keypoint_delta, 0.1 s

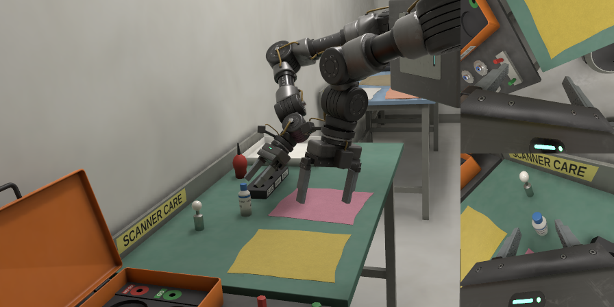R 20 517 1550, -71 64 -29, -37 0 93, 69. L 161 414 1077, -26 97 -5, 87 25 42, 110. Base. Camera 625, -3 27 96, 99 10 0

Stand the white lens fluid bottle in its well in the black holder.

R485525495499499499499498499 L500500500 B500500500
